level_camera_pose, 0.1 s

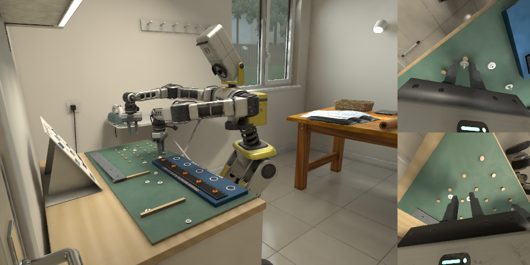R -398 344 1383, 0 100 0, 100 0 8, 27. L -219 422 1258, 0 100 0, -20 0 -98, 27. Base. Camera 1245, -1 25 97, 100 4 0
R401586596500600500600500508027 L445606565500600500480500402027 B500500500

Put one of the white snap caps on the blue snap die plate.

L445605565500600500480500402012
